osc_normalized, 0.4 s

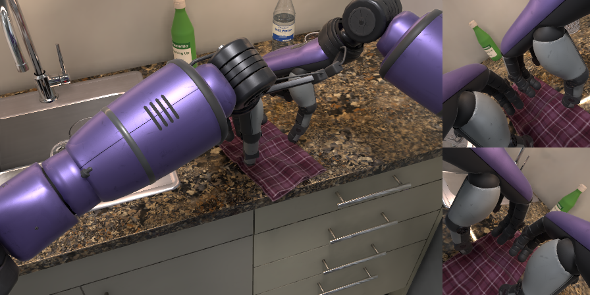R 877 -67 48, -6 9 -99, 77 64 1, 69, tips 26 34 218, 41 130 219, 11 130 219, -17 70 116, -37 69 104. L 837 27 49, 3 -11 -99, -99 -13 -2, 65, tips 26 -37 218, 41 -128 220, 11 -128 219, -17 -71 115, -37 -68 104. Camera 113 202 713, 73 -13 -67, -21 -98 -4

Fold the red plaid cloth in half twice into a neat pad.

[0.004, -0.009, -0.075, 0.006, 0.001, 0.041, 0.36, 0.000, 0.040, -0.003, 0.000, -0.021, 0.000, 0.000, -0.027, -0.003, 0.000, 0.007, -0.017, -0.001, -0.001, -0.011, -0.011, -0.014, -0.074, 0.013, -0.008, 0.045, 0.26, -0.002, 0.017, 0.002, 0.000, 0.000, 0.000, 0.000, 0.008, 0.001, 0.000, 0.003, 0.010, 0.001, 0.002, 0.010]
